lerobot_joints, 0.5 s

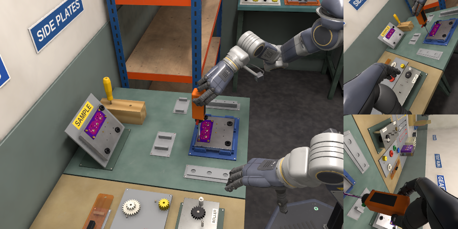R joints 67 49 -73 122 39 -68 -41, 512 -216 223, 65 -33 -68, 47 88 2, 36, tips 15 22 124, 24 72 125, 6 73 126, -11 43 56, -22 42 51. L joints 33 51 -19 99 57 -116 -28, 481 220 252, 0 0 -100, -62 78 0, 96, tips 15 12 123, 21 -106 124, 4 -106 125, -13 -107 122, -28 -104 102. Torso joints 586. Base. Camera 722 635 864, -10 -77 -63, -98 17 -6
{"right_j1.pos": 67.1, "right_j2.pos": 48.5, "right_j3.pos": -72.8, "right_j4.pos": 122.1, "right_j5.pos": 39.3, "right_j6.pos": -67.6, "right_j7.pos": -41.1, "right_grip.pos": 38, "right_thumb_x.pos": 15.3, "right_thumb_y.pos": 21.6, "right_thumb_z.pos": 124.1, "right_index_x.pos": 23.6, "right_index_y.pos": 72.4, "right_index_z.pos": 125.4, "right_middle_x.pos": 5.9, "right_middle_y.pos": 72.8, "right_middle_z.pos": 125.7, "right_ring_x.pos": -10.5, "right_ring_y.pos": 43.4, "right_ring_z.pos": 55.5, "right_little_x.pos": -22.2, "right_little_y.pos": 42.0, "right_little_z.pos": 50.9, "left_j1.pos": 32.6, "left_j2.pos": 51.1, "left_j3.pos": -19.3, "left_j4.pos": 99.0, "left_j5.pos": 57.2, "left_j6.pos": -115.5, "left_j7.pos": -28.4, "left_grip.pos": 100, "left_thumb_x.pos": 15.0, "left_thumb_y.pos": 12.0, "left_thumb_z.pos": 123.1, "left_index_x.pos": 21.1, "left_index_y.pos": -105.7, "left_index_z.pos": 124.2, "left_middle_x.pos": 4.0, "left_middle_y.pos": -106.2, "left_middle_z.pos": 125.3, "left_ring_x.pos": -12.5, "left_ring_y.pos": -106.9, "left_ring_z.pos": 121.5, "left_little_x.pos": -28.1, "left_little_y.pos": -104.4, "left_little_z.pos": 102.2, "t1.pos": 585.8, "forward.pos": 0.0, "left.pos": 0.0, "turn_left.pos": 0.0}

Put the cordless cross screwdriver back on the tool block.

{"right_j1.pos": 67.7, "right_j2.pos": 47.6, "right_j3.pos": -73.7, "right_j4.pos": 122.0, "right_j5.pos": 38.7, "right_j6.pos": -67.0, "right_j7.pos": -41.7, "right_grip.pos": 21, "right_thumb_x.pos": 16.4, "right_thumb_y.pos": 52.6, "right_thumb_z.pos": 114.1, "right_index_x.pos": 22.0, "right_index_y.pos": 56.6, "right_index_z.pos": 121.4, "right_middle_x.pos": 5.0, "right_middle_y.pos": 57.2, "right_middle_z.pos": 120.5, "right_ring_x.pos": -10.3, "right_ring_y.pos": 43.1, "right_ring_z.pos": 55.5, "right_little_x.pos": -21.5, "right_little_y.pos": 41.2, "right_little_z.pos": 51.2, "left_j1.pos": 32.6, "left_j2.pos": 51.1, "left_j3.pos": -19.3, "left_j4.pos": 99.0, "left_j5.pos": 57.2, "left_j6.pos": -115.5, "left_j7.pos": -28.4, "left_grip.pos": 100, "left_thumb_x.pos": 15.0, "left_thumb_y.pos": 12.0, "left_thumb_z.pos": 123.1, "left_index_x.pos": 21.1, "left_index_y.pos": -105.7, "left_index_z.pos": 124.2, "left_middle_x.pos": 4.0, "left_middle_y.pos": -106.2, "left_middle_z.pos": 125.3, "left_ring_x.pos": -12.6, "left_ring_y.pos": -106.9, "left_ring_z.pos": 121.5, "left_little_x.pos": -28.2, "left_little_y.pos": -104.4, "left_little_z.pos": 102.2, "t1.pos": 585.9, "forward.pos": 0.1, "left.pos": 0.1, "turn_left.pos": 0.0}
